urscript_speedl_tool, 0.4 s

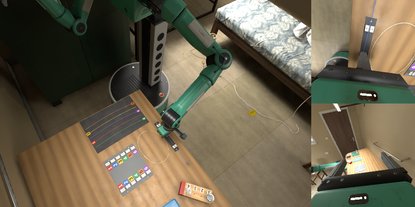R -473 484 722, 38 7 -92, -92 3 -38, 110. L 122 1052 420, 1 100 1, -81 1 -58, 0. Camera 1832, 5 86 51, 100 -6 0

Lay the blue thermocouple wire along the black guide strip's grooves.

speedl(in_tool([0.000, 0.000, 0.000, 0.00, 0.00, 0.00]), a=5) # right
rq_move(0) # right
speedl(in_tool([0.000, 0.001, 0.001, 0.00, 0.00, 0.00]), a=5) # left
rq_move(167) # left
